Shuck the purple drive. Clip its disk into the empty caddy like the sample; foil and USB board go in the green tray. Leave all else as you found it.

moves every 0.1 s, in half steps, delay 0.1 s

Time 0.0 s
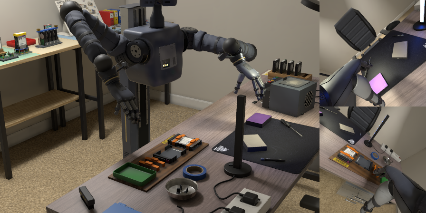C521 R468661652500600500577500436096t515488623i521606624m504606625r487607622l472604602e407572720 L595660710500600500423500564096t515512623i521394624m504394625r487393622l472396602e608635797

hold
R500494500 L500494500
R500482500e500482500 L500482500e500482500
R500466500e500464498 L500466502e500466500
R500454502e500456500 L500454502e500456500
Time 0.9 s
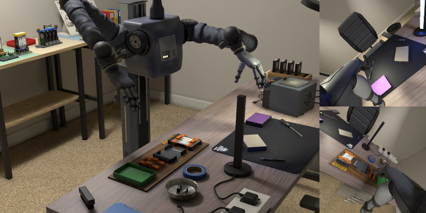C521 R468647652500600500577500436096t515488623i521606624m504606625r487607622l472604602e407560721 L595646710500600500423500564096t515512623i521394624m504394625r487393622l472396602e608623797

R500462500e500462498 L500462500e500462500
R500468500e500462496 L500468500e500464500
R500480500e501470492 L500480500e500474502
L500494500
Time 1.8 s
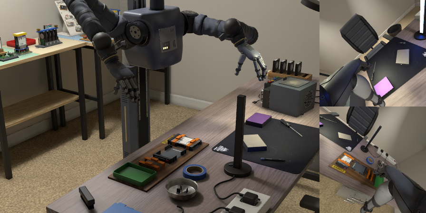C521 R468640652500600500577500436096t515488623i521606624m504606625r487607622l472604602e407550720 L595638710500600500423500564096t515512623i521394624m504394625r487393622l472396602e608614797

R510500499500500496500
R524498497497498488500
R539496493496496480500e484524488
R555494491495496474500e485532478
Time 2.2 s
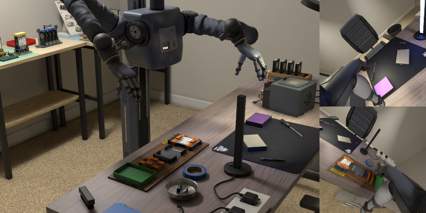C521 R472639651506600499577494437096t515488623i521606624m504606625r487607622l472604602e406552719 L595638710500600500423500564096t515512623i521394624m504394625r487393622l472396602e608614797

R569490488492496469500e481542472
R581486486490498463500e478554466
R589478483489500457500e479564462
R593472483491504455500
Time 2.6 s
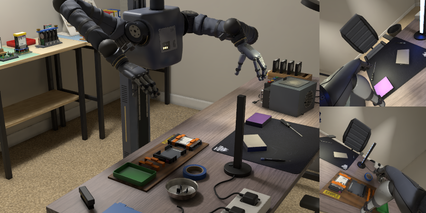C521 R489637648531595493574471439096t515488623i521606624m504606625r487607622l472604602e402561713 L595638710500600500423500564096t515512623i521394624m504394625r487393622l472396602e608614797

R594466481491508457500
R597464483493510457500e497588444
R595464487497512460500e507592441
R591468489502516466500e519590439
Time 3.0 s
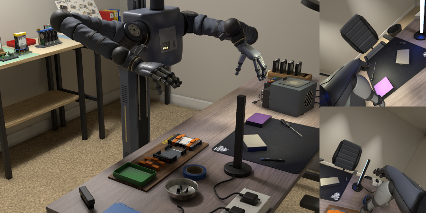C521 R511628644560579486556446437096t515488623i521606624m504606625r487607622l472604602e401577702 L595638710500600500423500564096t515512623i521394624m504394625r487393622l472396602e608614797

R588474494505516473500e535592437
R587484502508516483500e543586439
R581494507511516495500e559578439
R574506513513516509500e568570442
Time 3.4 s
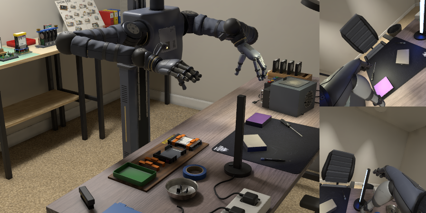C521 R531623643570569481538441429096t515488623i521606624m504606625r487607622l472604602e408597688 L595638710500600500423500564096t515512623i521394624m504394625r487393622l472396602e608614797

R563518523514512520500e572556447
R550526532514506531500
R537530540513498539500
R528530549511492543500
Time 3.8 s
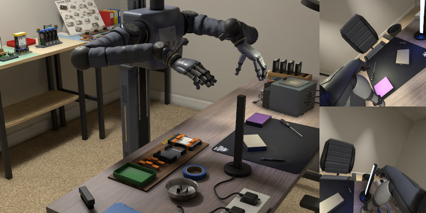C521 R543628649555582485543457421096t515488623i521606624m504606625r487607622l472604602e424610677 L595638710500600500423500564096t515512623i521394624m504394625r487393622l472396602e608614797

R518528554509488543500
R511524555507484541500
R504518554507482539500e556512483
R498512551504482538500e553510486
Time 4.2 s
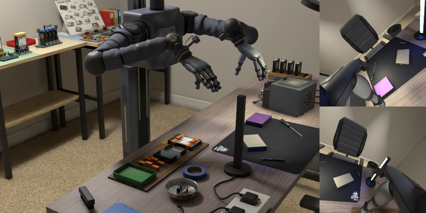C521 R546635662527596495561479424096t515488623i521606624m504606625r487607622l472604602e438613671 L595638710500600500423500564096t515512623i521394624m504394625r487393622l472396602e608614797

R495508547504480532500e547504490
R495504539503482526500
R495502529502486520500
R496500521502490514500
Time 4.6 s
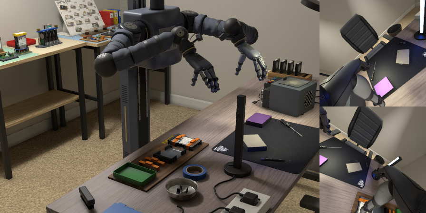C521 R544637671505600500574496433096t515488623i521606624m504606625r487607622l472604602e448615669 L595638710500600500423500564096t515512623i521394624m504394625r487393622l472396602e608613797

R497500510501494508500
hold
hold
hold
B503500495
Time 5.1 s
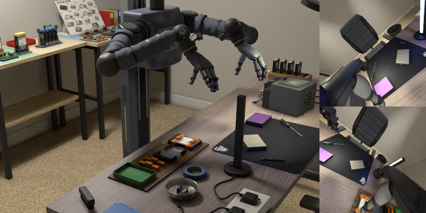C521 R543637673500600500577500436096t515488623i521606624m504606625r487607622l472604602e450614668 L595638710500600500423500564096t515512623i521394624m504394625r487393622l472396602e608614797

B510500482
R500500498 B518499465
B526499451
R497504494500502500500 L497502492 B532498442
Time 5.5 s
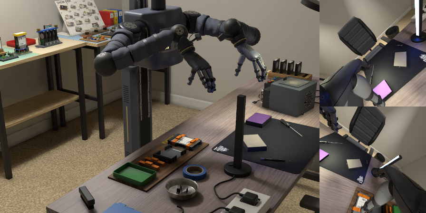C521 R539636668500600500573500432096t515488623i521606624m504606625r487607622l472604602e446614668 L593638702500600500427500568096t515512623i521394624m504394625r487393622l472396602e611614788

B535498435
B536498433
R498498500 B535498435
B532498440
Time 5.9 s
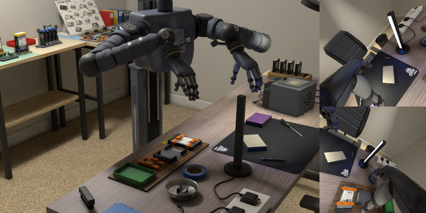C521 R522637649500600500558500418096t515488623i521606624m504606625r487607622l472604602e431614667 L581638672500600500442500581096t515512623i521394624m504394625r487393622l472396602e616613753

B527498450
B520499464
R502498504 L500498504 B511499480
L503498506
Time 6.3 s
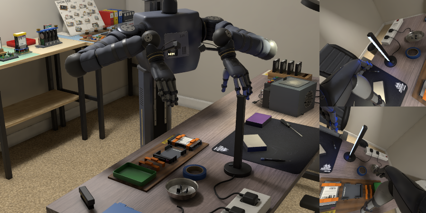C521 R506637636500600500544500410096t515488623i521606624m504606625r487607622l472604602e419614669 L568638650500600500455500589096t515512623i521394624m504394625r487393622l472396602e615613725

R505496505 L505498507
hold
R500500500
hold
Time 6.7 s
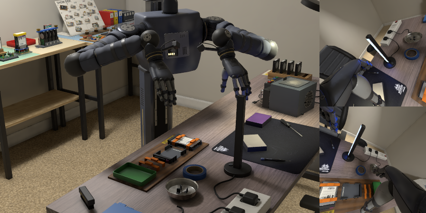C521 R506636637500600500544500410096t515488623i521606624m504606625r487607622l472604602e419614669 L568638650500600500456500590096t515512623i521394624m504394625r487393622l472396602e615614723

L500500498
R500500502500498500500
hold
hold
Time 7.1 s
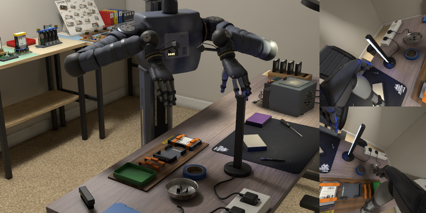C521 R506637636500600500544500410096t515488623i521606624m504606625r487607622l472604602e419614669 L567638649500600500456500590096t515512623i521394624m504394625r487393622l472396602e615614723

hold
Li499500500m500504500
Li498500500m500524497r500516501l500505502
Li496500500m501550480r500543492l502529507
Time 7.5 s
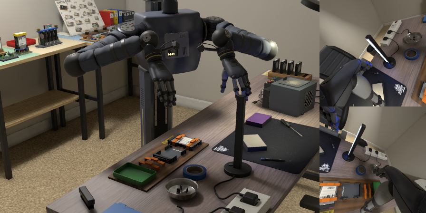C521 R506637636500600500544500410096t515488623i521606624m504606625r487607622l472604602e418614669 L567638649500600500456500590096t515512623i521394624m504395625r487393622l472396602e615614723

Li495500500m502553456r502561465l506557491
Lm502532458r503546448l507557463
Lm501511476l504530455
Lr501503482l500506469
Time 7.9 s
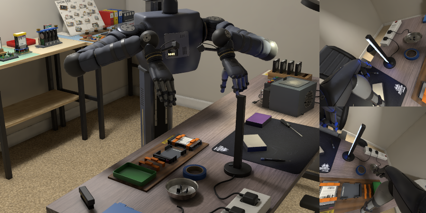C521 R506637636500600500544500410096t515488623i521606624m504606625r487607622l472604602e418614669 L567638649500600500456500590073t515512623i516396624m506454585r489458587l478455592e615614723

Lm500501495l500500491
Lr500499496l501499496
Rt511507502i500505498m500502500
Rt543533499i502515493m500510498r499506498l499501499 Lr500500498l501500498
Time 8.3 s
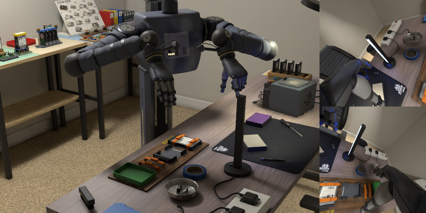C521 R506637636500600500544500410096t515488623i521606624m504606625r487607622l472604602e418614669 L567638649500600500456500590071t515512623i515396624m506457575r490461568l479462562e615614723

Rt558563483i504529481m500524494r498514495l496506496 Lr500500499l500500499
Rt542583463i505528479m500538483r497527485l492513490
Rt498583454i504523479m500533480r496529481l491515487
Rt483552468i502512488m501515489l493512488
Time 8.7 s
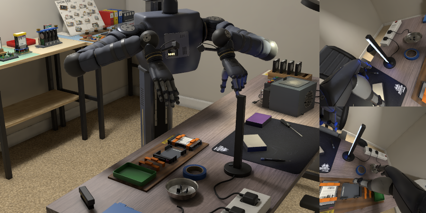C521 R506637636500600500544500410068t577549607i525631610m504634618r485623615l468609599e418614669 L567638649500600500456500590071t515512623i515396624m506457575r490460566l479461559e615614723

Rt484521488i500503496m501507493l496507492
Rt493504499i498494506m500499501l497504495
Rt495491507i492468522m499472516r501483512l498501498
Rt489477512i490437525m499419514r503439519l503470514
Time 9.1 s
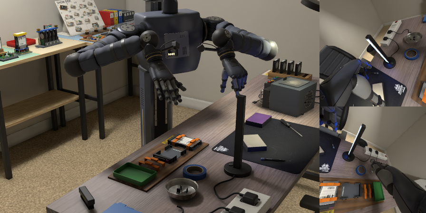C521 R506637636500600500544500410029t561600577i525638604m505651605r483643601l461619590e418614669 L567638649500600500456500590071t515512623i515396624m506457575r490460566l479461559e615614723

Rt480463509i494429515m502402475r506407490l512432502
Rt469457497i499449501m503432455r506423456l515426472
Rt476469492r504464450l509456457
Rt485481496i500493498m501496487l505489471
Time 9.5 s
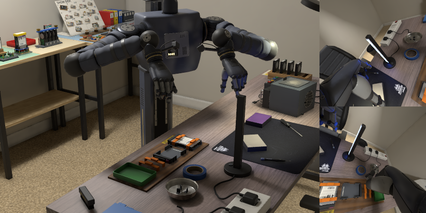C521 R506637636500600500544500410000t537564587i516559627m505547592r489547595l472549591e418614669 L567638649500600500456500590071t515512623i515396624m506457575r490460566l479461559e615614723

Rt493495498i500498499m500499494r500500491l503500491
R502502502t497498498m500500495r500500497l501501496 L502502500t500498501i500502501
R527518523499496506500t498499498 L519520488500508500500t500489501i500511501
R558540551499490512500r500500499 L539544473500520500500t500488501i500512501
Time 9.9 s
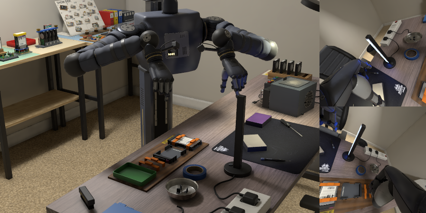C521 R506637636500600500544500410000t523545582i517548625m506543576r490540567l477538562e419614669 L567638649500600500456500590071t515512623i515397625m506457575r490460566l479461559e615614723

R576550564498486514500 L552558466500526500500t500487501i500511496
R578552567498486516500i500502501 L556560463500526500500i500510488
R576552567498486514500t499500500i500502501 L550558464498526500500i501512483
R574552568496486515500 L548558466498526500500t500500497i501510487
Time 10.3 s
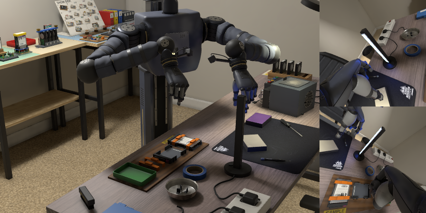C521 R520647649490599498552504415000t522544581i517547624m506544575r490540566l477539560e434620662 L578650642500600501472499596046t515496626i515415621m506457575r490460566l479461559e619619728

R574552568496486515500e601522482 L550558466500526500500t500495493i501510494
R576552567496488515500e606520490 L552558466500524500500t500490485i501510499
R576552566496488515500e611522499 L552558466498524500500t500489484i500505500
R574554568496486515500e609504501 L550556464498526500500t501491489i501504500
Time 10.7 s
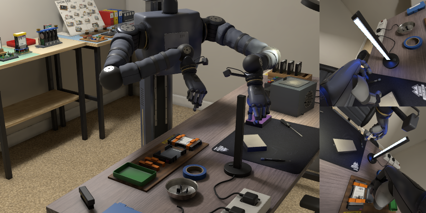C521 R536658664479598493560507420000t521544581i517548625m506544575r490540566l477539560e457626659 L589663634500600501491499600032t516489618i517429608m506457575r490460566l479461559e620624731

R574552568495486513500e609486505 L548558464498526500500t501491495
R574550566495486513500e610482513 L545562469498526500500t501490499i500502500
R574552568493486513500e610498527 L539568473500518500500t500495498i501506497m500500499r500500499
R572552566493486513500e605514540 L534570478t500503500i500501500m500499500r500499500
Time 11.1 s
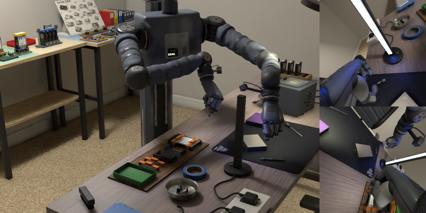C521 R550669677471595488566511426000t521544581i517548625m506544575r490540566l477539560e482625660 L598674628500600500509500600019t516479607i518433608m506457574r490460566l479461559e617628729

R548534545497492508500 L520548486t501499500
R516512516 L507518495t501497500i500501500
R500500502 Lt501485495i502513493m500500498r500500498l500500498
Lt500498500i499500500m500501500r500501500l500500501
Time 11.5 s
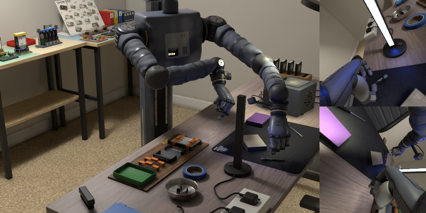C521 R563678688464591482570514430000t521544581i517548625m506544575r490540566l477539560e497627667 L605686624500600501514499599015t517475606i518434608m506456574r490459566l479461559e612631726

L500502500i499495502l500500501
L502516500m500500501r500500501
L500534502
L498540502
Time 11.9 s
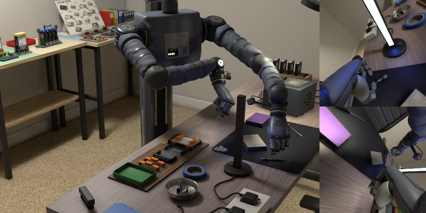C521 R563677688464592482570514430000t521544581i517548625m506544575r490540566l477539560e497627667 L605688624500600500514500599012t517472606i518435607m506457574r490460566l479461560e611632726

L498534500
L500526500
L500518500
L500510500
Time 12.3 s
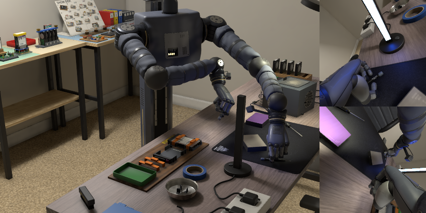C521 R562677688464592482570514430000t521544581i517548625m506544575r490540566l477539560e497627667 L604695624500600501514499599013t517472606i517434607m506456574r490460566l479461560e609635726

hold
hold
L500502502i500499501
hold
L500504500
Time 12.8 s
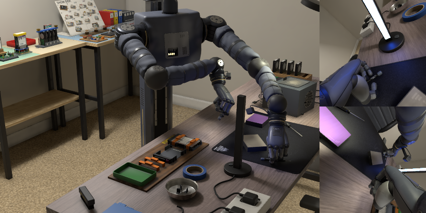C521 R562677688464592482570514430000t521544581i517548625m506544575r490540566l477539560e497627667 L604697624500600500514500599013t517472606i517434607m506456574r490460566l479461560e608635725

L500504500
hold
L500504500500500500500
hold
Li499498501
Lt500496500i500503501
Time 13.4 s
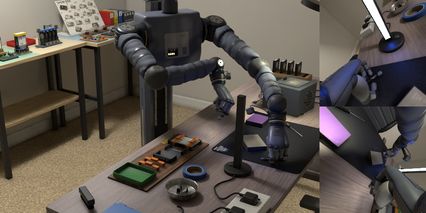C521 R562677688464592482570514430000t521544581i517548625m506544575r490540566l477539560e497627667 L604697624500600500514500599013t517473606i518434607m506456574r490460566l479461560e608635725

Lt500495500i500504501
Li500504500
Li500505500
Lt500498500
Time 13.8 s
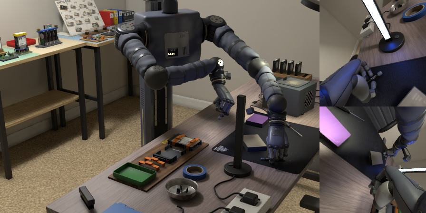C521 R562677688464592482570514430000t521544581i517548625m506544575r490540566l477539560e497627666 L604697623500600500514500599006t517468606i518438607m506456574r490460566l479461560e608635725

L500502502i500504501
Lt500498500i500504501
Lt500497500i500505500
Lt500497500i501505500
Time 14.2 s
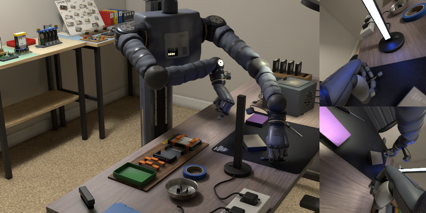C521 R562677688464592482570514430000t521544581i517548625m506544575r490540566l477539560e497627666 L604697624500600500514500599001t517466606i518443608m506456574r490460566l479461560e608635726

Lt500501500i500501500
Lt500499498i500502498m500500499l500500499
Lt501495497i501504497m500500497r500500497l501500497
Lt501493496i501506497m500500497
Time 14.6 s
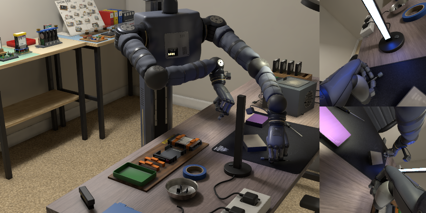C521 R562677688464592482570514430000t521544581i517548625m506544575r490540566l477539560e497627667 L604697624500600500514500599000t517465606i519445607m506456573r490460566l478461559e608635726

Lm500500497r500500497l501500497
Lt501493497i501506498m500500497r500500497l500500498
L500502500m500500497l500500498
Lm500500497r500500497l500499498
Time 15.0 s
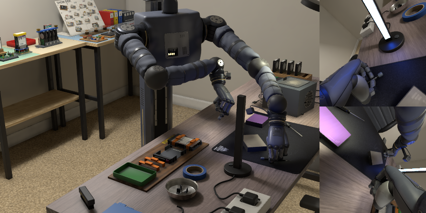C521 R562677688464592482570514430000t521544581i517548625m506544575r490540566l477539560e497627667 L604697624500600500514500599000t518464605i519446607m506456569r491460561l479461556e608635726

Lt501493497m500500497r500500497l501499498
hold
L500500500m500500497r499499498l500499498
L500494500
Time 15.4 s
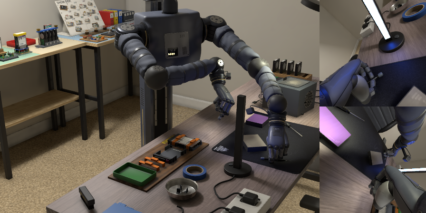C521 R562677688464592482570514430000t521544581i517548625m506544575r490540566l477539560e497627667 L604697624500600500514500599000t518464606i519446607m506456566r491460559l479460553e608635726

L500478502
L498436504i501506497m500499498r500499499l500499499
L500400516500498502500e549462520
L500406550501490512500e572472550
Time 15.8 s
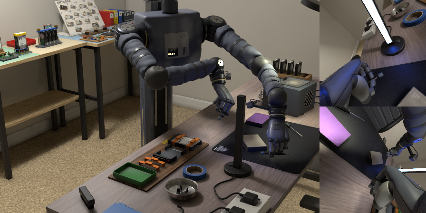C521 R562677688464592482570514430000t521544581i517548625m506544575r490540566l477539560e497627667 L604687624500600500514500599000t518463605i519446607m506456563r490459557l478458552e611633727

L498434589503482522500t501493497i502507496r500499499e587492584
L501460613503478528500
L500476623504478530500
L498484623504478530500
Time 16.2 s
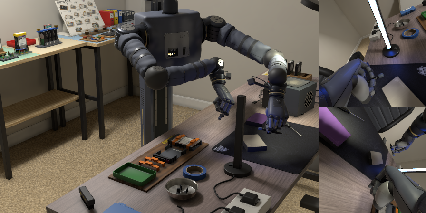C521 R563677688464592482570514430000t521544581i517548625m506544575r490540566l477539560e497627666 L604674644484599500500500600000t518463605i521446608m506455562r490458556l478458551e628630743

L497486615502476530500
L500490589498470536500
L504496564497466543500
L504498552493466543500
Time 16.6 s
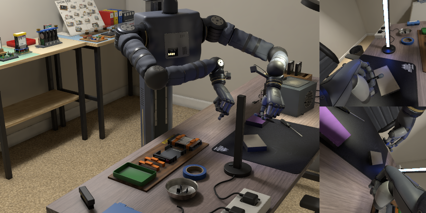C521 R562677688464592482570514430000t521544581i517548625m506544575r490540566l477539560e497627666 L603671666461592493479499598000t518463606i521446608m506455562r490458556l478458551e639633769

L502498550491466541500
L502498552487464542500
L502498552485464540500e505488590
L500498552482464538500
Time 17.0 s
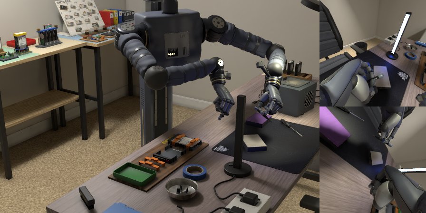C521 R562677688464592482570514430000t521544581i517548625m506544575r490540566l477539560e497627666 L602670677439574471454497589000t518463606i521446608m506455562r490458556l478458551e641634788

L498498551480466535500
L497498545479470531500
L495500539481474526500
L494502535481476524500
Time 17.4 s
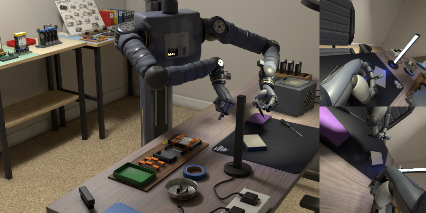C521 R562677688464592482570514430000t521544581i517548625m506544575r490540566l477539560e497627666 L602668686434552446435496576000t518463606i521446608m506455562r490458556l478458551e639633806

L496502535480476522500
L496502537480476520500
L497502539476474521500
L495502543471468524500
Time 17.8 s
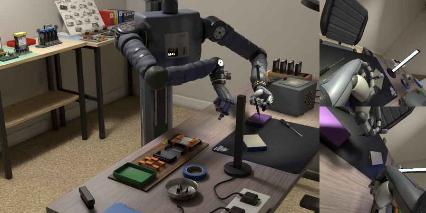C521 R563677688464592482570514430000t521544581i517548625m506544575r490540566l477539560e497627666 L601667693438531428423495564000t518463606i521446608m506455562r490458556l478458551e626646821

L495508543470468522500t502493497i499508495r500499500
L498522534478474515500
L499530522485484510500
L499522510493492505500t502493497i502507496
